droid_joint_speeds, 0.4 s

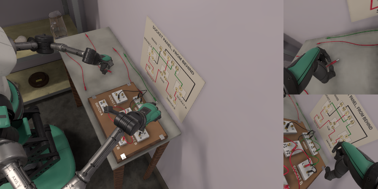R joints 119 81 -91 104 90 -53 -7, 592 -352 163, 27 -8 -96, 85 49 20, 37, tips 15 11 112, 15 82 113, 6 44 74, -10 41 66, -22 39 59. L joints 74 24 -60 100 25 -109 91, 591 85 17, 6 -6 -100, -78 -63 -1, 5, tips 18 -33 106, 18 -62 107, 6 -43 74, -10 -40 66, -21 -39 60. Torso joints 153. Base. Camera 312 -644 900, 35 46 -82, 87 -48 10

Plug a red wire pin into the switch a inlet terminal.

[-0.18, 0.11, 0.15, -0.77, 1.35, -0.36, -1.50, 0.61, 0.000, 0.000, 0.000, 0.000, 0.000, 0.000, 0.000, 0.000, 0.000, 0.000, 0.000, 0.000, 0.000, 0.000, 0.000, -0.01, 0.00, 0.00, 0.00, -0.01, 0.00, 0.00, 0.95, 0.000, 0.000, 0.000, 0.000, 0.000, 0.000, 0.000, 0.000, 0.000, 0.000, 0.000, 0.000, 0.000, 0.000, 0.000, 0.000, 0.000, 0.000, 0.000]
